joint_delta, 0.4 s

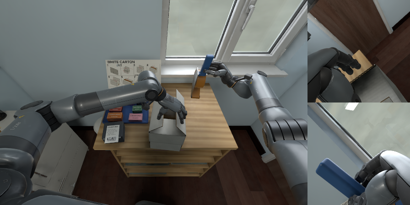R joints 57 28 -7 26 131 -66 -20, 760 -167 381, -3 100 1, 97 3 23, 16, tips 17 29 123, 25 61 124, 6 60 124, -14 60 120. L joints 49 47 -55 114 80 -61 -21, 486 -10 269, -1 0 -100, -5 100 0, 93, tips 17 8 123, 29 -101 125, 6 -102 125, -17 -102 121. Torso joints 867. Base. Camera 128 11 770, 66 11 -74, 16 -99 0

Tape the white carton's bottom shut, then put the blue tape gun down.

R513418760506226463513485t503532487i498481492m500488494r500497499 L492499494497492508495501t500501500i500500500m500499499r500500500
